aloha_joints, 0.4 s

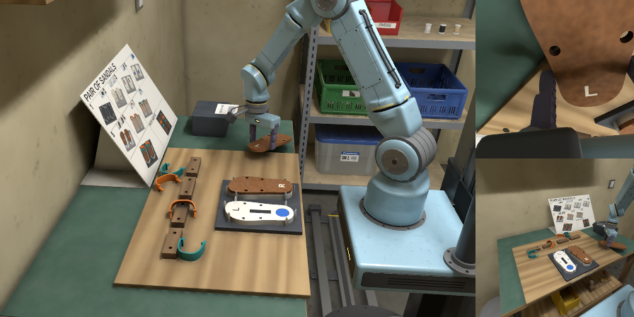R joints 37 30 3 116 -3 44 75, 430 -231 52, 1 14 -99, -80 60 7, 63. Torso joints 509. Camera 412 987 718, 5 -86 -52, -100 -6 2
[0.653, 0.530, 0.057, 2.027, -0.055, 0.766, 1.301, 0.87, 0.509]

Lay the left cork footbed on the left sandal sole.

[0.621, 0.400, 0.221, 2.202, -0.152, 0.679, 1.089, 0.68, 0.509]
